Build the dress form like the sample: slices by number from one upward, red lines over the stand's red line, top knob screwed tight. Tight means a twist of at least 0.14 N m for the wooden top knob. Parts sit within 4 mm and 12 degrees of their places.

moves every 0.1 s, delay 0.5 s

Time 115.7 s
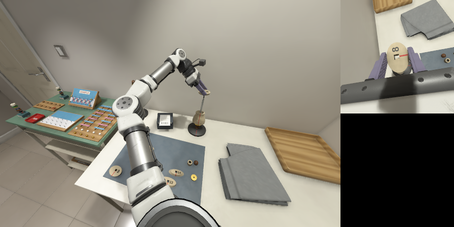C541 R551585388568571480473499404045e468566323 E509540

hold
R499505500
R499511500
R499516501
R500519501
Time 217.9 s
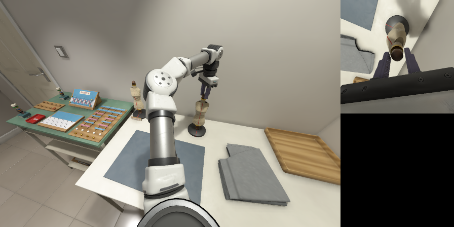C541 R552595393500600500465500594032e495546323 E509540

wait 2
R500500500500507500500
R500501500500520500500
R500501500500533500500
R500502500500543500500
R500502500499549500500
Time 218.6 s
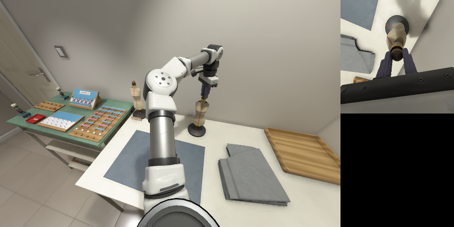C541 R552595393500600500465500594024e495546323 E509540

R500502500499552500500
R500502500500552500500
R500502500500552500500
R500502500500552500500
R500502500500552500500
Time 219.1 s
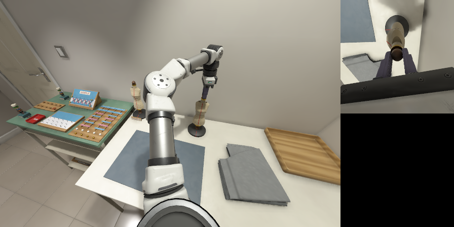C541 R552595393500600500519500598024e494547324 E509540

R500502500500552500500
R500502500500551500500
R500502500500551500500
R500502500500552500500
R500502500500552500500
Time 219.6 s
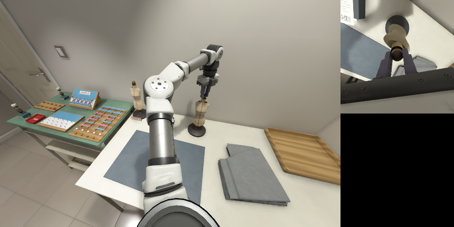C541 R552595393500600500592500540024e493551326 E509540

R500502500500552500500
R500502500500552500500
R500502500500552500500
R500502500500552500500
R500502500500552500500
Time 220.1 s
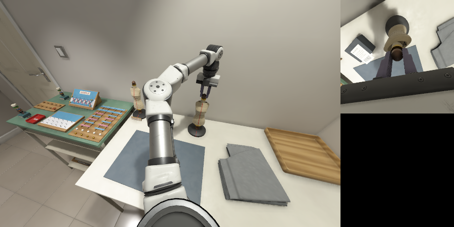C541 R552595393500600500585500448024e493554327 E509540

R500502500500552500500
R500502500500552500500
R500502500500552500500
R500502500500552500500
R500502500500552500500
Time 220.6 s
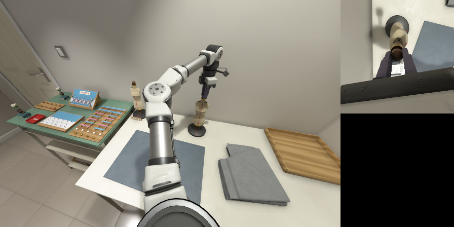C541 R552595393500600500505500400024e493557328 E509540

R500502500500552500500
R500502500500552500500
R500502500500551500500
R500502500500547500500
R500502500500539500500
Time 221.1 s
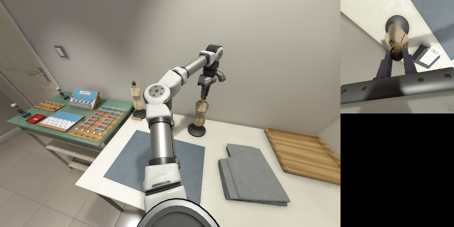C541 R552595393500600499420500439024e493559328 E509540

R500502500500526500500
R500502500500512500500
hold
hold
R500502500500500500510
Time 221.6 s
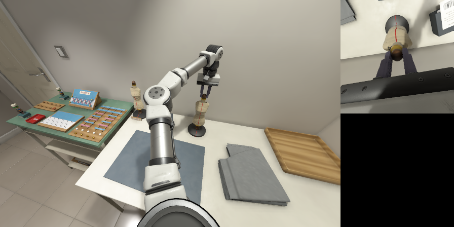C541 R552595393500600500403500526024e493560329 E509540

R500502500500500500508
hold
hold
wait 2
R500500500500498500500
R500500500500487500500
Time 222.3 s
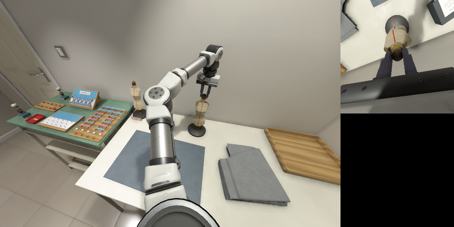C541 R552595393500600500409500542024e493561329 E509540

R500499500500474500500
R500499500500461500500
R500499500500452500500
R500499500500449500500
R500499500500449500500
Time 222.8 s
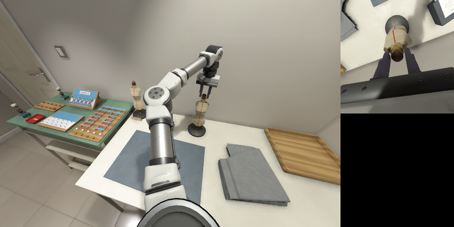C541 R552596392500600500408500539032e493561329 E509540

R500499500500449500500
R500500500500448500500
R500500500500448500500
R500500500500448500500
R500500500500448500500
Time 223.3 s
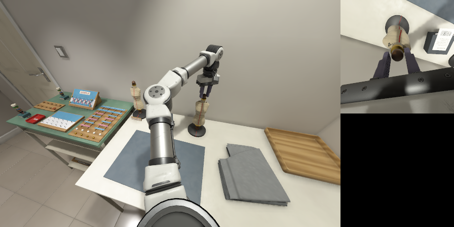C541 R552595392500600500408500461032e493560329 E509540

R500500500500449500500
R500500500500449500500
R500500500500448500500
R500500500501448500500
R500500500501449500500
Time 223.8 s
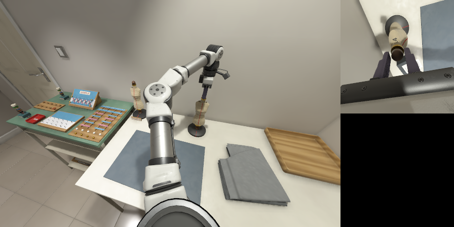C541 R552595392500600499480499402032e493558328 E509540

R500500500500449500500
R500500500500448500500
R500500500500448500500
R500500500500448500500
R500500500500448500500
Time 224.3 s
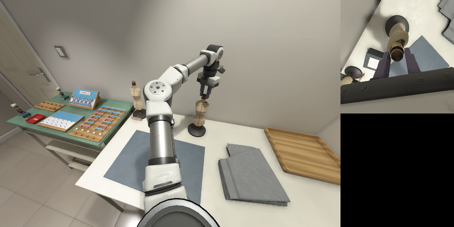C541 R552595392500600500569500428032e493555327 E509540

R500500500500449500500
R500500500500449500500
R500500500500448500500
R500500500500448500500
R500500500500449500500
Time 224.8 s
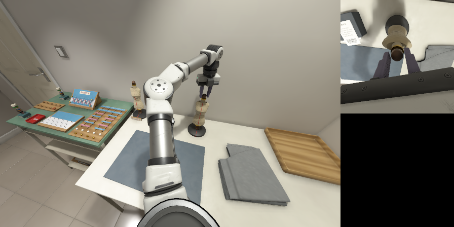C541 R552595392500600499599500517032e493552326 E509540

R500500500500449500500
R500500500500450500500
R500500500500457500500
R500500500500467500500
R500500500500481500500
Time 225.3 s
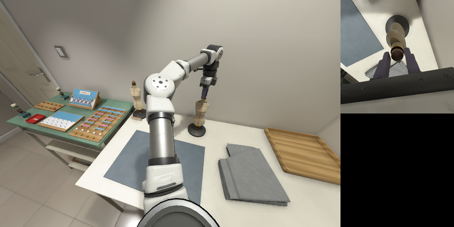C541 R552595393500600499542500591032e494549325 E509540

R500500500
hold
hold
R500500500500500500468
hold
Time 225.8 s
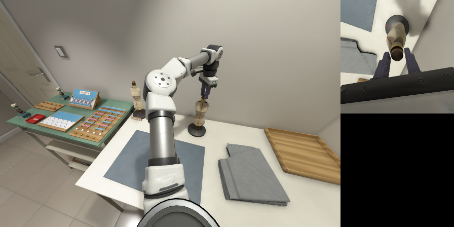C541 R552595393500600500468500595032e494546324 E509540

hold
hold
R500500500500502500500
R500500500500513500500
R500501499500526500500
R500501500500539500500
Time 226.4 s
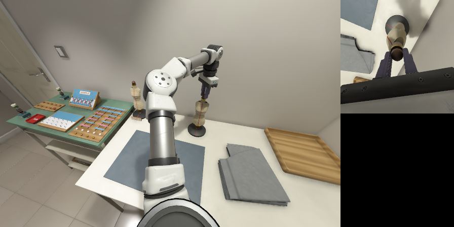C541 R552595393500600500465500594024e495546324 E509540

R500502500500547500500
R500502500500551500500
R500502500500552500500
R500502500500552500500
R500502500500552500500
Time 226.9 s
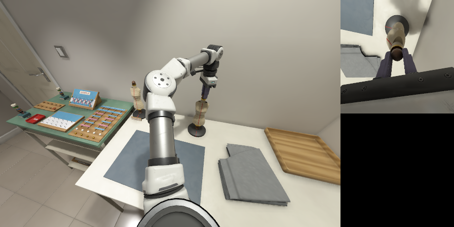C541 R552595393500600500491500600024e494547324 E509540

R500502500500552500500
R500502500500552500500
R500502500500552500500
R500502500500552500500
R500502500500552500500
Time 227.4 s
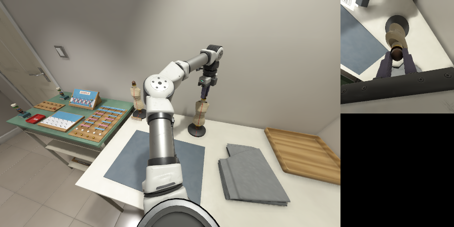C541 R552595393500600500576500565024e493550325 E509540

R500502500500552500500
R500502500500552500500
R500502500500552500500
R500502500500552500500
R500502500500552500500
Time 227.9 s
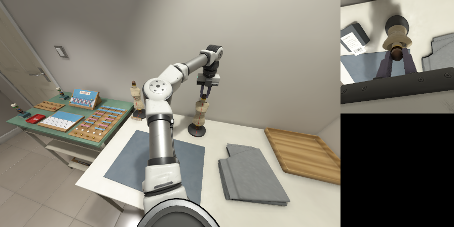C541 R552595393500600500597500474024e493554327 E509540

R500502500500552500500
R501502500500552500500
R501502500500552500500
R500502500500552500500
R500502500500552500500
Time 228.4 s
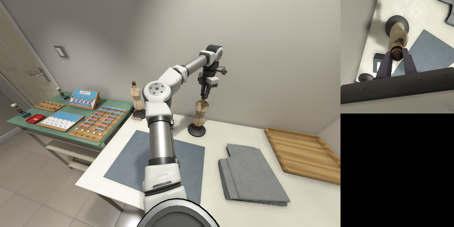C541 R551595393500600500533499406024e493556328 E509540

R500502500500552500500
R500502500500552500500
R500502500500552500500
R500502500500551500500
R500502500500550500500
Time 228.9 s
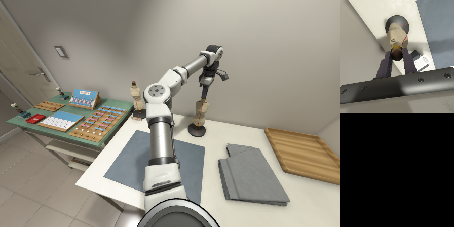C541 R552595393500600499441500419024e493558328 E509540

R500502500500544500500
R500502500500534500500
R500502500500519500500
hold
hold
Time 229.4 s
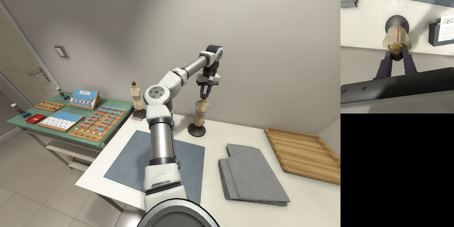C541 R552595393500600500400500502024e493560329 E509540

R500502500500500500510
R500502500500500500508
hold
hold
hold
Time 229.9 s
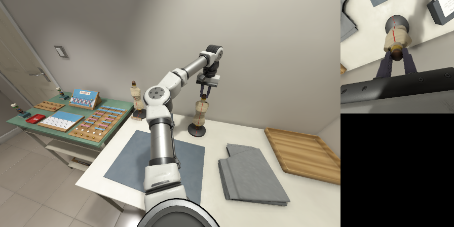C541 R552595393500600500409500542024e493561329 E509540

hold
R500500500500498500500
R500500500500487500500
R500499500500474500500
R500499500500461500500
R500499500500453500500
R500499500500449500500
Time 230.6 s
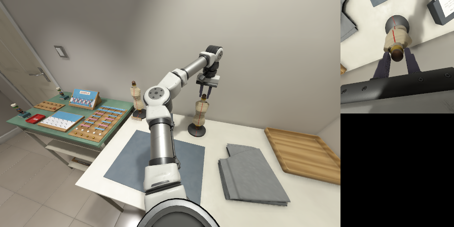C541 R552596393500600499409500542032e493561329 E509540

R500499500500448500500
R500499500500448500500
R500500500500449500500
R500500500500449500500
R500500500500448500500
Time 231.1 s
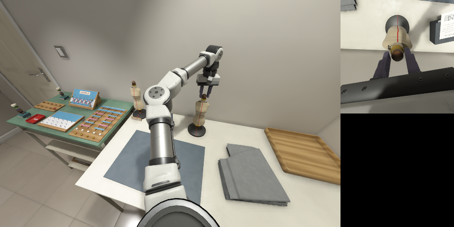C541 R552596393500600500401500489032e493560329 E509540

R500500500500448500500
R500500500500448500500
R500500500500448500500
R500500500500449500500
R500500500500449500500
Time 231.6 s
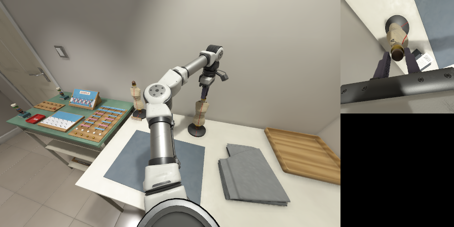C541 R552595392500600499453499412032e493558328 E509540

R500500500500448500500
R500500500501448500500
R500500500500449500500
R500500500500449500500
R500500500500448500500
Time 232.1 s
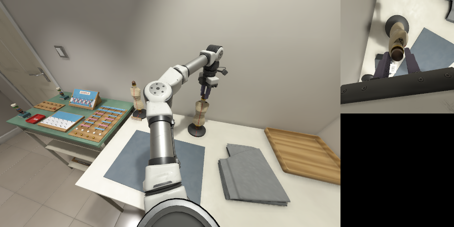C541 R552595393500600499546499411032e493556328 E509540

R500500500500448500500
R499500500500448500500
R500500500500449500500
R500500500500449500500
R500500500500448500500
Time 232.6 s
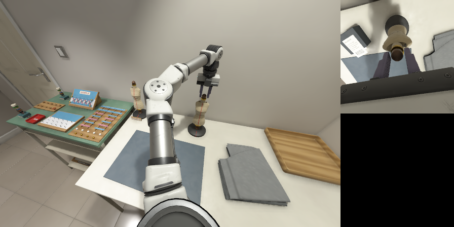C541 R552595393500600499599500487032e493553327 E509540

R500500500500448500500
R500500500500448500500
R500500500500450501500
R500500500500457500500
R500500500500467500500
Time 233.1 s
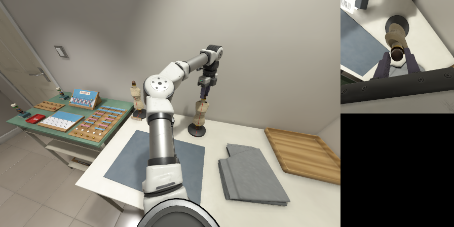C541 R552595393500600500567500574032e493550325 E509540

R500500500500482500500
R500500500500494500500
hold
hold
R500500500500500500468
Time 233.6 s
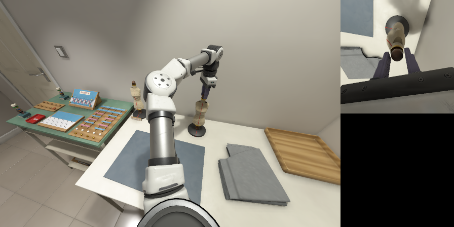C541 R552595393500600500481500598032e494547324 E509540

hold
hold
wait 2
R500500500
R500500500500507500500
R500501500500520500500
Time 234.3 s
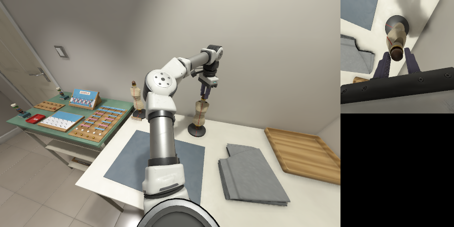C541 R552595393500600500465500594032e495546324 E509540

R500501500500533500500
R500501500500543500500
R500502500500549500500
R500502500500551500500
R500502500500552500500
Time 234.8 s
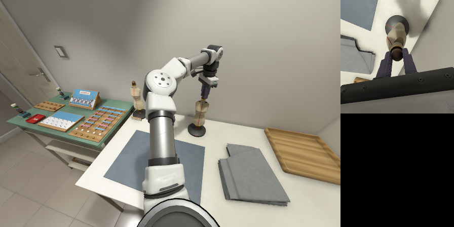C541 R552595393500600500469500595024e494546324 E509540

R500502500500552500500
R500502500500552500500
R500502500500552500500
R500502500500552500500
R500502500500552500500
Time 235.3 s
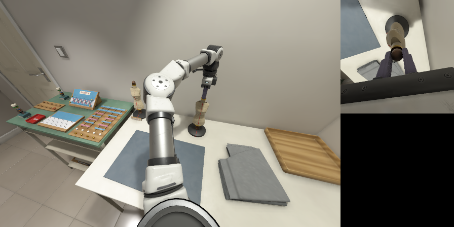C541 R552595393500600500546500589024e494549325 E509540

R500502500500551500500
R500502500500551500500
R500502500500552500500
R500502500500552500500
R500502500500552500500
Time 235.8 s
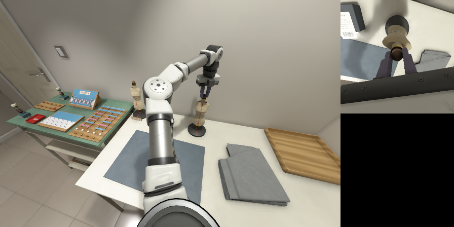C541 R552595393500600500599500512024e493553326 E509540

R500502500500552500500
R500502500500552500500
R500502500500551500500
R500502500500551500500
R500502500500552500500
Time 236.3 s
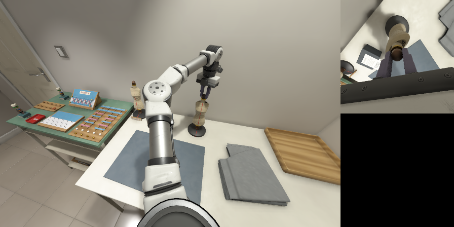C541 R552595393500600500566500425024e493556327 E509540

R500502500500552500500
R500502500500552500500
R500502500500552500500
R500502500500552500500
R500502500500551500500
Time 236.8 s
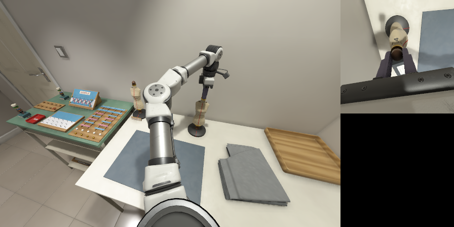C541 R552595393500600499476499403024e493558328 E509540

R500502500500551500500
R500502500500547500500
R500502500500539500500
R500502500500526500500
R500502500500512500500
